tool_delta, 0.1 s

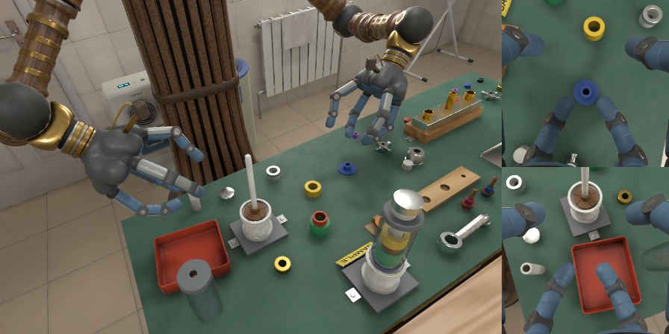R -180 415 415, 67 74 9, -42 48 -77, 83, tips 0 -70 179, 70 0 179, 0 32 179, -32 0 179. L 220 481 632, -50 74 -45, -86 -48 17, 84, tips 0 70 179, 72 0 179, 0 -33 179, -34 0 179. Base. Camera 601, -7 67 74, 100 10 0

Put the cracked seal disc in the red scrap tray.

R505495523500500500499t500500500i500500500m500500500r500500500 L492493512500500500498t500500500i498500499m500502500r502500500 B500500500
